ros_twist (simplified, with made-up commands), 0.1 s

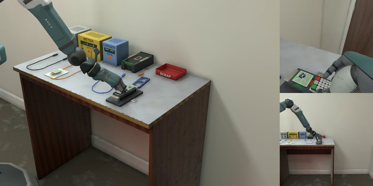R 623 362 853, 7 55 -83, 99 -11 0, 18, tips 15 24 125, 15 70 125, 6 44 74. Base. Camera 1384 -727 1538, -46 76 -47, 85 52 0

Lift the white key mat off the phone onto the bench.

twist: {linear: {x: 0.000, y: 0.000, z: 0.000}, angular: {x: 0.00, y: 0.00, z: 0.00}}
gripper: {position: 0.012}
thumb: {thumb_x: -0.001, thumb_y: 0.062, thumb_z: 0.000}
index: {index_x: -0.003, index_y: -0.047, index_z: -0.003}
middle: {middle_x: 0.000, middle_y: 0.000, middle_z: 0.000}
cmd_vel: {linear: {x: 0.000, y: 0.000}, angular: {z: 0.00}}
